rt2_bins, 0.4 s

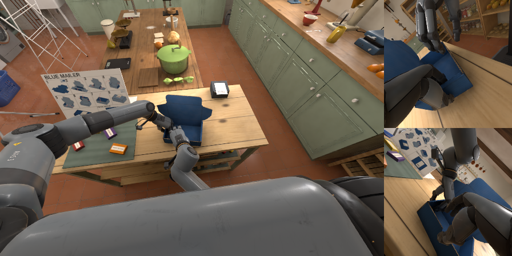R 423 26 883, 34 -3 -94, 91 27 32, 52, tips 17 13 124, 27 81 125, 6 81 124, -16 81 121. L 520 91 814, 1 3 -100, 18 98 3, 6, tips 17 -37 123, 25 -58 124, 6 -60 124, -14 -61 121. Head -8 59. Camera 116 -10 1493, 51 -7 -86, -14 -99 0

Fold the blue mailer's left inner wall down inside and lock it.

0 125 156 129 139 108 77 118 128 128 128 128 128 128 128 128 128 128 128 128 128 128 128 128 128 128 255 128 128 128 128 128 128 128 128 128 128 128 128 128 128
